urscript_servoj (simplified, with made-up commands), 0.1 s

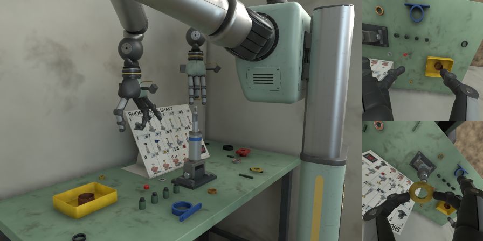R joints 122 13 -98 127 -70 24 79, 346 1 328, 1 1 -100, -59 80 0, 43, tips 0 -34 130, 23 78 145, 0 27 130, -23 78 145. L joints 127 56 -125 129 -75 13 64, 414 281 264, -1 -1 -100, 9 100 -1, 74, tips 0 47 145, 23 -102 129, 0 -45 147, -23 -100 132. Torso joints 751. Base. Camera -184 965 423, 52 -84 -16, -85 -52 0
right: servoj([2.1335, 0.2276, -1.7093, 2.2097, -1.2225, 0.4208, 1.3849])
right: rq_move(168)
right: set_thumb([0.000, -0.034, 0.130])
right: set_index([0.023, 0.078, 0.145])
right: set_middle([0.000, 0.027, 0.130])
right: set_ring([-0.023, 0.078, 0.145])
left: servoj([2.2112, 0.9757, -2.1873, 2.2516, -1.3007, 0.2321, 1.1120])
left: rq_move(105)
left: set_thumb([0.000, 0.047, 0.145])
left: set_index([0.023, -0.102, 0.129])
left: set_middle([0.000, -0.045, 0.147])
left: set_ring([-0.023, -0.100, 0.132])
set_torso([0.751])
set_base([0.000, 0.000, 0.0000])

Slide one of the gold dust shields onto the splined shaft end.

right: servoj([2.1097, 0.1856, -1.7245, 2.2133, -1.2237, 0.3890, 1.4157])
right: rq_move(198)
right: set_thumb([0.000, -0.029, 0.129])
right: set_index([0.023, 0.077, 0.145])
right: set_middle([0.000, 0.019, 0.127])
right: set_ring([-0.023, 0.077, 0.145])
left: rq_move(104)
left: set_index([0.023, -0.103, 0.129])
left: set_middle([0.000, -0.046, 0.147])
left: set_ring([-0.023, -0.103, 0.129])
set_base([0.000, 0.000, -0.0003])
